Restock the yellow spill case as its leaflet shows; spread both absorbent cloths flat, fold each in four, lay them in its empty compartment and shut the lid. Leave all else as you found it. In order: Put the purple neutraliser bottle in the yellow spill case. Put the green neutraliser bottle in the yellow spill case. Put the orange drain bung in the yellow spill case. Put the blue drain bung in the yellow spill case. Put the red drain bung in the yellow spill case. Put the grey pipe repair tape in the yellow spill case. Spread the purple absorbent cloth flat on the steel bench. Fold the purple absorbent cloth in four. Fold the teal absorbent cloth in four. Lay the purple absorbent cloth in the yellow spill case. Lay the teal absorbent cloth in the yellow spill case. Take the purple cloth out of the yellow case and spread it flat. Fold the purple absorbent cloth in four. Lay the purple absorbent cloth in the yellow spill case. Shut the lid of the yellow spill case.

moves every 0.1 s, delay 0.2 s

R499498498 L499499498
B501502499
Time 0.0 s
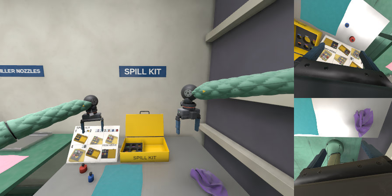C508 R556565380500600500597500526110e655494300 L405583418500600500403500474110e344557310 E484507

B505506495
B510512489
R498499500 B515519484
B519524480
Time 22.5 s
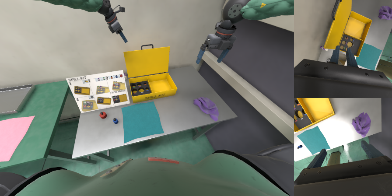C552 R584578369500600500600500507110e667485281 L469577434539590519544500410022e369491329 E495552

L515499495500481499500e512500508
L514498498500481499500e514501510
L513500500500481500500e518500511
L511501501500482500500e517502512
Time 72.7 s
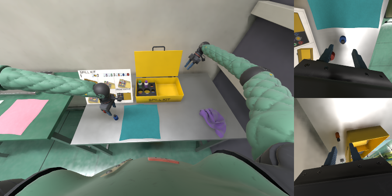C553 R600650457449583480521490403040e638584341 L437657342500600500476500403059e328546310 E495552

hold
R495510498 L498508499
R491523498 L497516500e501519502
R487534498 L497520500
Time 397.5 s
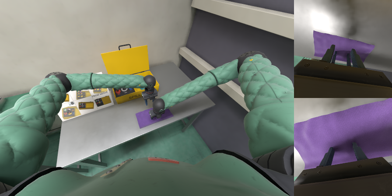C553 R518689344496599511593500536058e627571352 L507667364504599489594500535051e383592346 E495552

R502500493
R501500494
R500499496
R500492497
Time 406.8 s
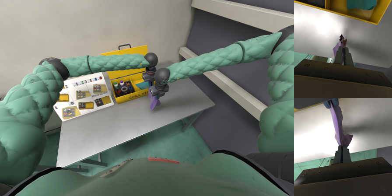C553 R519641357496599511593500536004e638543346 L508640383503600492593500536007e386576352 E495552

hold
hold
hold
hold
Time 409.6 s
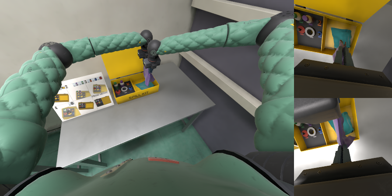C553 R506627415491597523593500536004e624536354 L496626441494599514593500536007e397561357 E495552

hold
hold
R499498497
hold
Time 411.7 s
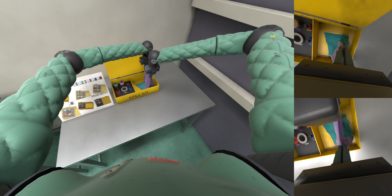C553 R512646420490597524593500536004e623547355 L502645446494599515593500536007e406571358 E495552

R522509506 L521508507
R509512501 L508510503
R493516495 L492515496
R480514491 L479513492
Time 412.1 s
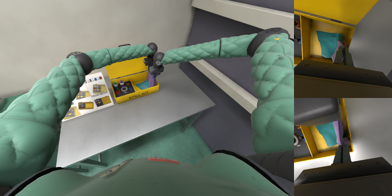C553 R518652422490597524593501536004e626549353 L508651449494599515593500536007e414574360 E495552

R474510489 L473509490
R474508488 L473507489
R475508487 L475507489
R476510487 L476509489
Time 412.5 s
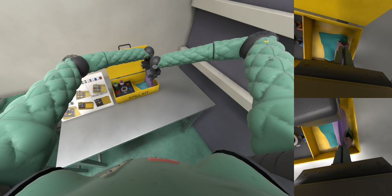C553 R509656419491597524593500536004e621552357 L499655445495599515593500536007e406576357 E495552

R477511488 L476511489
R477513489 L476512490
R477515489e475512510 L476513491
R477516489 L477514491e491508495
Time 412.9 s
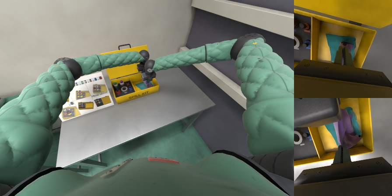C553 R500661416490597524593500536004e613556360 L490660442495599515593500536007e396579354 E495552

R479517489 L478517491
R481518490 L480518491
R483521490 L482520491
R483522491 L483520493
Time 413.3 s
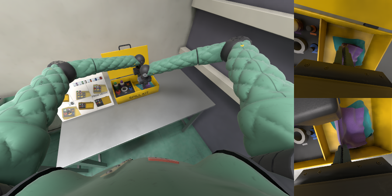C553 R492669412491597524593500536004e606560363 L482668438495599515593500536007e390581351 E495552

R485521492 L484521494
R487522492 L486522494
R490520494 L489519494
R494512495 L494510497
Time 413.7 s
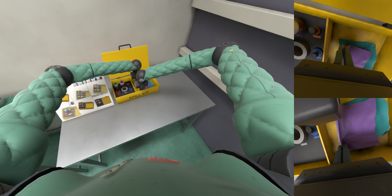C553 R486678410491597524593500536004e599566365 L475677436495599515593500536007e386586348 E495552

R498505496 L497503498
L500499499
hold
hold
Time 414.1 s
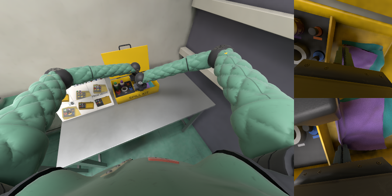C553 R484682409491597524593500536004e597569365 L474680435495599515593500536007e385587348 E495552

R500499498
R500499498500500500516 L500499499500500500513
hold
hold
L500498499
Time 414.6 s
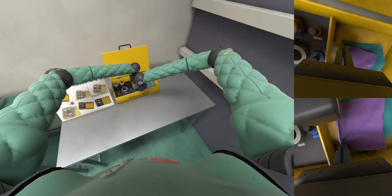C553 R484682409490597524593500536020e597569365 L474681435495599515593500536020e385587348 E495552

R500496498 L500495499
R500483495 L500482497
R501468492 L500467494
R504455491499500499500 L501454493
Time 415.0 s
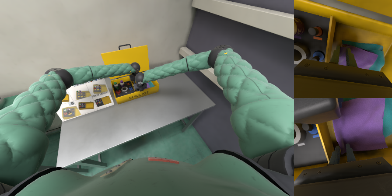C553 R484681409491597524593500536020e598567365 L474680435495599515593500536020e384586348 E495552

R508450490498500499504 L504450493499500500504
R521454487494500498500 L510455490496500499500e505482507
R536462483491500496508 L516463486494500498508
R544470480488500495500e529481490 L520473484493500497500
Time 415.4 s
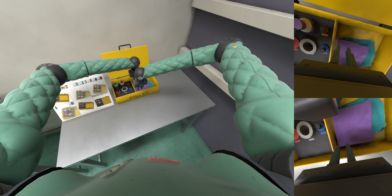C553 R489660404492598520593500536020e606556364 L476659432495599513593500536024e381577348 E495552

R546474478487500495500e529483488 L521477483492500497500e510499504
R539479480489500496500 L517481485493500498500
R531484484492500496500 L513486487495500498500
R516490490495500497500 L507490493497500499500
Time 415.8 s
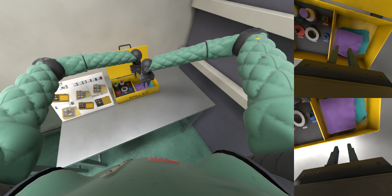C553 R504650397497600506593500536028e619547358 L482650426499600504593500536028e382574350 E495552

R505496496497500498505 L502496497499500499505
R499499499
R499499499500500500500
R500499498500500500497 L500498498500500500497
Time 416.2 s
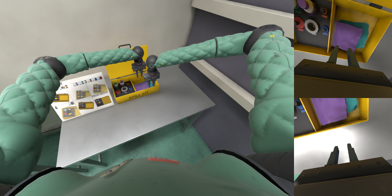C553 R510647394500600500593500536032e622546356 L485647424500600500593500536032e382573351 E495552

L500498498
hold
hold
hold
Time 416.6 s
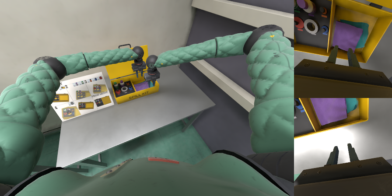C553 R510647393500600500593500536030e622546356 L485647424500600500593500536030e383573350 E495552

R504488499 L497483500501504501500
R511478499 L495467501502509501500
R524479498501500500505 L492456504505517502500
R534489497500500500504 L489459505506524504500
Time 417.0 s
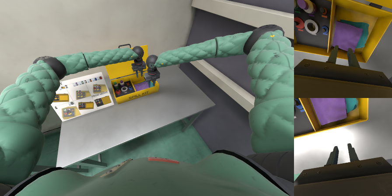C553 R512644393500600500593500536030e625544354 L485643424499600501595500532030e382569350 E495552

R540494498500500500500e527499483 L488459507507528506500
R540496498e525499483 L488461508507529507500
R540497499e526501482 L487461508507529507500
R540498498 L486461508506529508500
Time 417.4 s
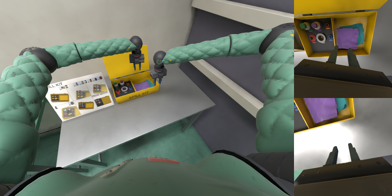C553 R528639393500600500593500536034e638541346 L480623428495599513599506492030e377558350 E495552

R539498498 L486462507506529509500
R539500497500500500504 L487464507506528510505
R540498498 L486463510505528511500
R540498498e522501479 L485464511505528512500
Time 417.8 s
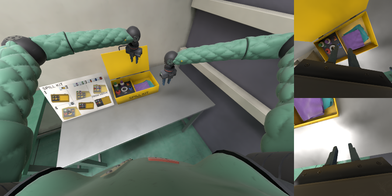C553 R543640392500600500593500536034e651543335 L475611431491597524588519457030e373547348 E495552

R539498498 L484465514505527512497
R539498498 L481465518504527513500
R537499498 L479468526503525513500
R533499498500500499505 L477474535503522512500e509485503
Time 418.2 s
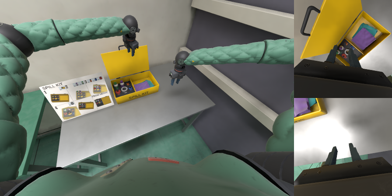C553 R563640392499600500593501536038e662543323 L468594439486592537555538426033e371537346 E495552

R522499499 L476486544502514508500
R509498499 L477498547501506504500
L480506542501502501500
R499499499500500500497 L485506532
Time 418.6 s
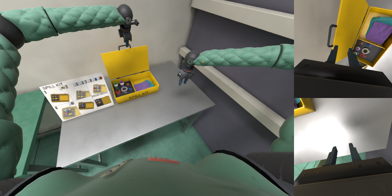C552 R572640392500600500593500536043e667544317 L459588457483589542532546417032e374533348 E495552

R499498498 L491502517
hold
hold
hold
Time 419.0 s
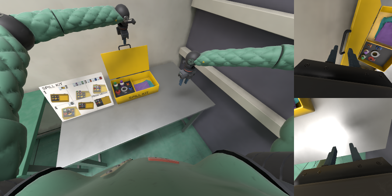C553 R572640391500600500593500536040e667544316 L455590466484589543532546417032e377534348 E495552

hold
hold
hold
hold
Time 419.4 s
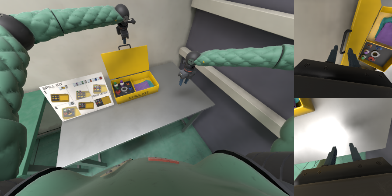C553 R572640391500600500593500536040e667544317 L455590466484589543532546417032e376535349 E495552

L497506502500500500503
L496513505500500500497
L495518507
L495518508
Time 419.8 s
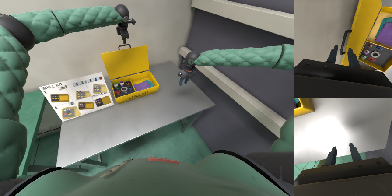C553 R572640391500600500593500536040e667544316 L455592467483589543532546417032e377536349 E495552

L496519508
L496515507
L497509503
hold
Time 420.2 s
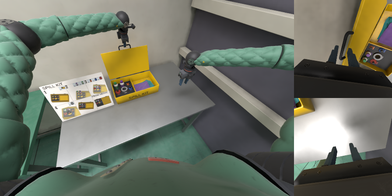C553 R572640391500600500593500536040e667544316 L453600471483589543532546417029e379541350 E495552

hold
L499498498500500500480
hold
hold
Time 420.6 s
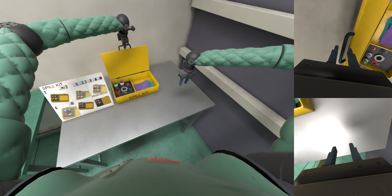C553 R572640391500600500593500536040e667544316 L453602471483589543532546417029e379541351 E495552

hold
hold
hold
L505495484
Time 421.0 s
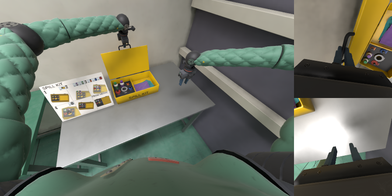C553 R572640391500600500593500536040e667544316 L453602472483589543532546417010e379541351 E495552

L512492468
L517493455500500500497
L519496449500500499507e491498495
L521501445e493498496
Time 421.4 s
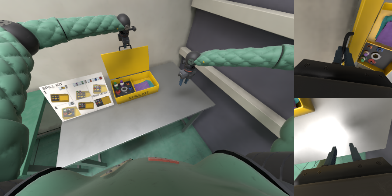C553 R572640391500600500593500536040e667544316 L457600460483588544531547417010e374539348 E495552

L520506446
L520512447
L520516448
L520522449
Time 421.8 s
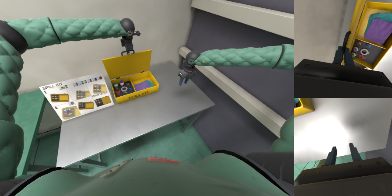C553 R572640391500600500593500536040e667544317 L467602436484588544532547418010e369537345 E495552

L519526450
L518531454e506515505
L517535456
L515539460
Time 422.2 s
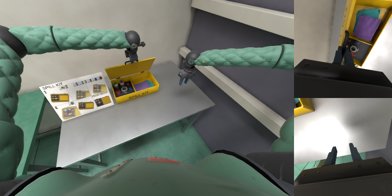C552 R572640392500600500593500536040e667544317 L474614416484588544532547418010e367541345 E495552

L514542463
L513546466
L511547471
L509550475e514529507
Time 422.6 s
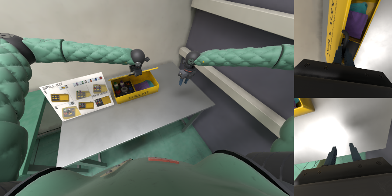C552 R572640392500600500593500536040e667544317 L480630402484589544532546418010e370551347 E495552

L507550479
L505545485
L503538489
L501529493
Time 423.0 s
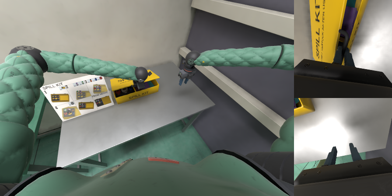C552 R572640392500600500593500536040e667544317 L483653393484589543532546417010e373563348 E495552

L501524495
L500517496
L500514497
L499513498
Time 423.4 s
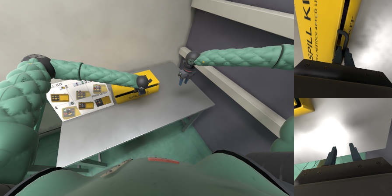C553 R572640391500600500593500536040e667544317 L484663392484589543532546418010e375571348 E495552

L499510498e507504503
Le507502503
hold
L499498499
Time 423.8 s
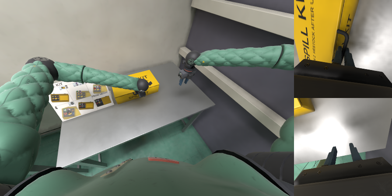C553 R572640391500600500593500536040e667544317 L484667391484589543532546417010e376572348 E495552

hold
L499498499500500501514
L499498499500500501505
hold
hold
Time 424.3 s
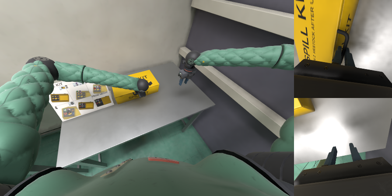C553 R572640391500600500593500536040e667544317 L484667392483589543532546417021e377572349 E495552

L500497497
L502487492
L503476486500500500503
L500468478498500499500
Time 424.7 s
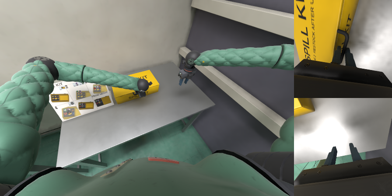C553 R572640391500600500593500536040e667544317 L484664389483589543532546417015e377571349 E495552

L494465471495500498506
L486466467492500497500
L480469465490500496507
L475473464489500495500e467485480
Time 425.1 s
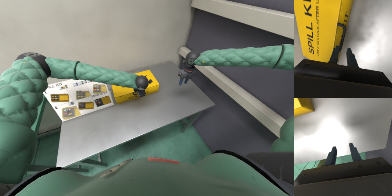C553 R572640391500600500593500536040e667544317 L481650378486592536533538414031e369565346 E495552

L473474464488500495508
L473476463487500495500
L473477463487500495507
L472476464487500495500
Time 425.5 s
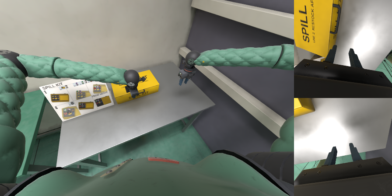C552 R572640392500600500593500536040e667544317 L470640363493598519535520409046e354559336 E495552

L473477465487500495504
L477481470489500496500
L482486477492500497500e483495481
L490491486495500498500e492497490
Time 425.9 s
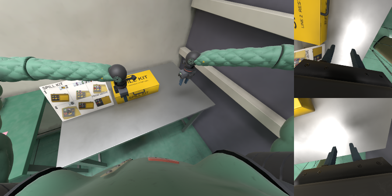C552 R573640392500600500593500536040e668544317 L461632351499600505536505407050e340556323 E495552

L496496494e498500497
Le502500502
Re494499507
hold
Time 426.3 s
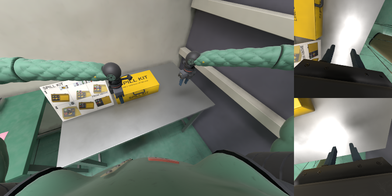C552 R573640392500600500593500536040e667544317 L458629348500600500536500407050e337553321 E495552

hold
hold
hold
hold
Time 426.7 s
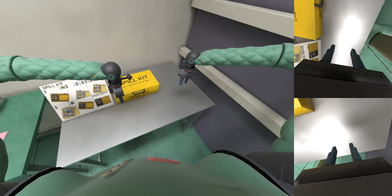C552 R573639392500600500593500536040e667543317 L458629348500600500536500407050e337553320 E495552

hold
hold
hold
hold
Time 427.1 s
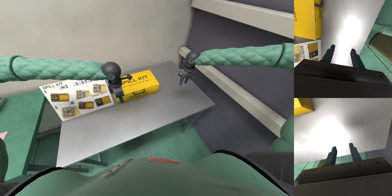C552 R573639392500600500593500536040e667543317 L458629348500600500536500407050e337553320 E495552

hold
hold
hold
